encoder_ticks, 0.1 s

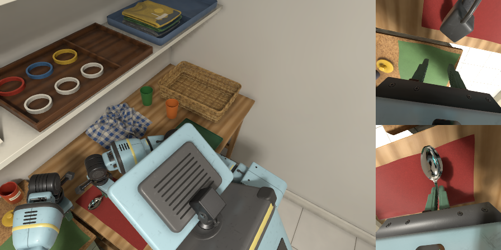R joints 129 2 -96 63 98 -88 -29, 589 19 844, -1 0 -100, 100 -2 -1, 6. L joints 137 29 -93 75 100 -96 -44, 611 183 929, 0 0 -100, -100 1 0, 48. Torso joints 300. Base. Camera 74 288 1867, 33 -59 -74, -83 -56 7
3521,2069,955,2763,3162,1050,1723,6,3607,2373,984,2906,3187,960,1553,48,300,0,0,2048

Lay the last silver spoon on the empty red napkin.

3510,2065,952,2754,3155,1057,1718,0,3607,2373,984,2906,3187,960,1553,48,300,0,0,2048
